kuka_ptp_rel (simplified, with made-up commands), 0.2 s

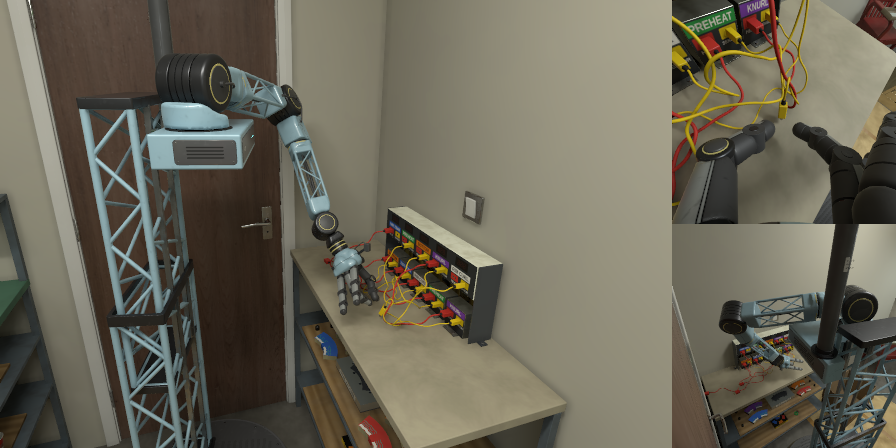R joints -69 95 -29 113 -127 15 -39, 530 74 67, 50 -51 -70, -60 -78 14, 23, tips 0 -24 176, 30 125 157, 0 22 178, -30 122 159. Torso joints 954. Base. Camera 285 -1076 737, 11 94 -34, 99 -11 2

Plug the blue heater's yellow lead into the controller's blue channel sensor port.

PTP_REL {A1 1.15, A2 0.41, A3 -0.12, A4 -0.72, A5 -0.61, A6 0.37, A7 -0.14}
GRIP(23.2)
